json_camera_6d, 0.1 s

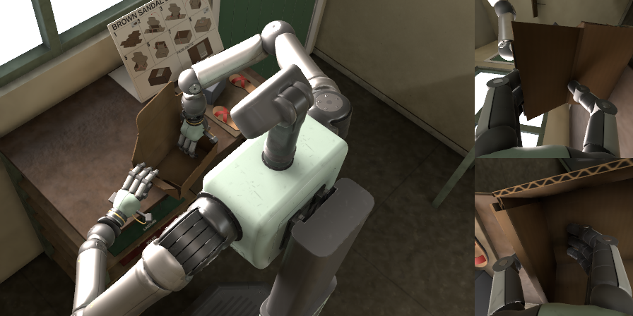R -139 -44 1843, -3 53 85, -61 66 -44, 44, tips 0 -31 145, 23 29 147, 0 31 147, -23 30 147. L -266 54 1650, 53 -74 43, -3 49 87, 43, tips 0 33 144, 23 -33 147, 0 -28 147, -23 -33 146. Base. Camera 2348, 8 -58 -81
{"right": {"position": [-0.139, -0.044, 1.843], "rotation": [0.789, 0.533, -0.307, -0.614, 0.657, -0.438], "gripper": 0.044, "thumb": [0.000, -0.031, 0.145], "index": [0.023, 0.029, 0.147], "middle": [0.000, 0.031, 0.147], "ring": [-0.023, 0.030, 0.147]}, "left": {"position": [-0.266, 0.054, 1.650], "rotation": [0.850, 0.470, -0.236, -0.026, 0.486, 0.873], "gripper": 0.043, "thumb": [0.000, 0.033, 0.144], "index": [0.023, -0.033, 0.147], "middle": [0.000, -0.028, 0.147], "ring": [-0.023, -0.033, 0.146]}, "base": [0.000, 0.000, 0.000]}

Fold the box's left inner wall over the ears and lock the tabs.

{"right": {"position": [-0.136, -0.039, 1.851], "rotation": [0.790, 0.527, -0.315, -0.613, 0.667, -0.423], "gripper": 0.048, "thumb": [0.000, -0.031, 0.145], "index": [0.023, 0.032, 0.148], "middle": [0.000, 0.035, 0.148], "ring": [-0.023, 0.037, 0.149]}, "left": {"position": [-0.265, 0.061, 1.666], "rotation": [0.848, 0.472, -0.241, -0.072, 0.552, 0.831], "gripper": 0.039, "thumb": [0.000, 0.028, 0.144], "index": [0.023, -0.029, 0.146], "middle": [0.000, -0.028, 0.146], "ring": [-0.023, -0.030, 0.146]}, "base": [0.000, 0.000, 0.000]}
